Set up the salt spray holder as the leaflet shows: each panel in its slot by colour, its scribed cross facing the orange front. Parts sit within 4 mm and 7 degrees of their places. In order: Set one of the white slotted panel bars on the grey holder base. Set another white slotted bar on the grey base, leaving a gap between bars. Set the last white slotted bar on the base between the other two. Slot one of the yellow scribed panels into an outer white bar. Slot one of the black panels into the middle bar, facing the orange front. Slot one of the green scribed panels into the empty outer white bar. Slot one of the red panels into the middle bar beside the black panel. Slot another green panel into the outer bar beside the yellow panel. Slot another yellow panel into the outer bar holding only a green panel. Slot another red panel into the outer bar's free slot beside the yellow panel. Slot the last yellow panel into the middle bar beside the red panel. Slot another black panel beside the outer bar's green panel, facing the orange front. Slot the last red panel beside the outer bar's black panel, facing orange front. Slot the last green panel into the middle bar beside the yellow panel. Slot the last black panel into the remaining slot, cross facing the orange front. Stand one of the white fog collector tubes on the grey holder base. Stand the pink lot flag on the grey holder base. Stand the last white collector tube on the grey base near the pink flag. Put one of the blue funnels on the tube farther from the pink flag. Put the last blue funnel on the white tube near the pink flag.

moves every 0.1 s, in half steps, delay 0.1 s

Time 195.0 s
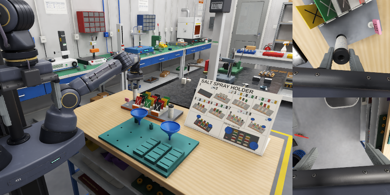C523 R431556357500600500564500577110e353502355 L480623580500600501409500458033e469553503

hold
L499500497
hold
hold
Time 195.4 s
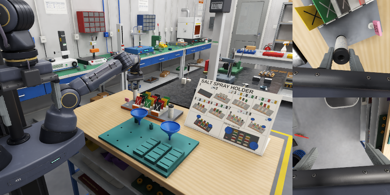C523 R431556357500600500564500577110e353502355 L480624579500600501409500458033e469554502

L496502498
L498508499
L498512499
L498514499
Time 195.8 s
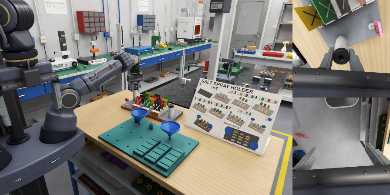C523 R431556357500600500564500577110e353502355 L480626579500600501409500458033e469554502

L498516499
L498518499
L496512500
hold
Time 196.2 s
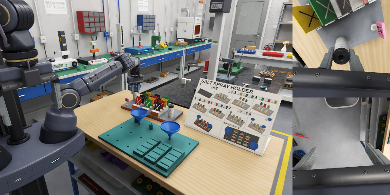C523 R431556357500600500564500577110e353502355 L480629579500600501409500458033e470556503

hold
L498500499500500500523
hold
hold
hold
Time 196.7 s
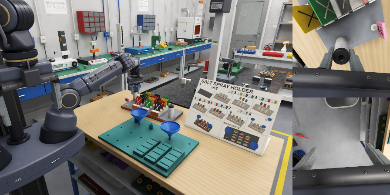C523 R431557357500600500564500577110e353502355 L480630579500600501409500458040e470556503

hold
hold
L497482501
L497456501
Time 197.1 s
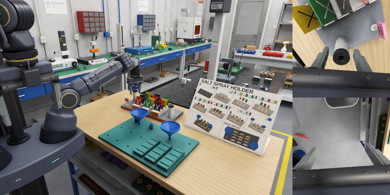C523 R431557357500600500564500577110e353502355 L480630579500600501409500458056e470556503

L499438477
L505438437500502500500e515442438
L512456397500504500540e522432408
L515476374500504500540e516426390
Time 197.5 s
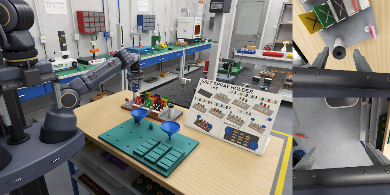C523 R431556357500600500564500577110e353502355 L481618571500600501409500458056e471544491

L514492364500504500540e506428387
L514498360499504502540
L514498360499502502540
L516498361497502501540
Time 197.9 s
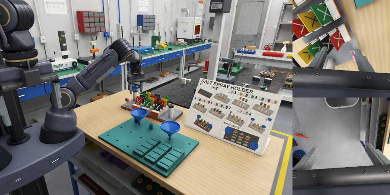C523 R431556357499600500564500577110e353502355 L484617547500600501408501461070e471532473

L515500363497504501500e470454400
L515500363e470464400
L514502369500502500500e468472403
L513506380500502500500e470482416
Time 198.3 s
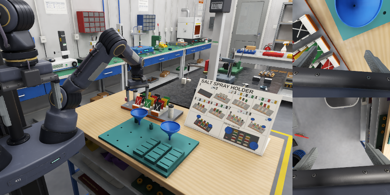C523 R431557357499600500564500577110e353502355 L488617517500600500407500463110e465522452

L508512400e478492431
L504516434497502501500e491500457
L502516462e498504478
L501508485500502500500
